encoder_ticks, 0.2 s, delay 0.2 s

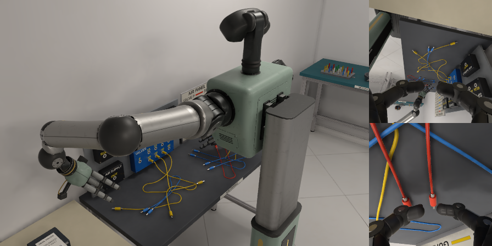R joints 41 63 -80 104 -45 -47 64, 462 -384 33, 33 -21 -92, 66 75 6, 16, tips 0 -18 129, 23 103 129, 0 16 131, -23 103 129. L joints 29 109 -45 102 -63 46 -74, 348 497 332, 8 -55 -83, 99 15 -1, 16, tips 0 18 129, 23 -101 130, 0 -16 131, -23 -103 129. Torso joints 875. Base. Camera -527 971 1077, 60 -65 -47, -74 -67 -2
2516,2768,1142,3229,1538,1511,2772,16,0,-18,129,23,103,129,0,16,131,-23,103,129,2373,3287,1535,3212,1333,2572,1209,16,0,18,129,23,-101,130,0,-16,131,-23,-103,129,875,0,0,2048

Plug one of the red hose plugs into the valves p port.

2503,2740,1131,3188,1580,1511,2740,16,0,-17,129,23,103,129,0,16,130,-23,102,129,2373,3286,1536,3211,1332,2572,1209,16,0,18,129,23,-103,129,0,-16,131,-23,-102,129,875,0,0,2048
